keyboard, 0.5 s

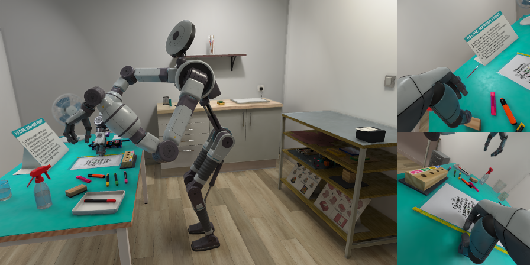R -702 621 1725, 1 100 -7, 4 -7 -100, 0, tips 24 45 132, 27 76 135, 8 54 93. L -611 361 1252, 1 100 0, 100 -1 -1, 40, tips 21 -28 153, 34 -88 154, 9 -89 154. Base. Camera 619, -1 26 97, 100 3 0

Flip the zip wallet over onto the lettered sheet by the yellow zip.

R> thumb 0 4 0
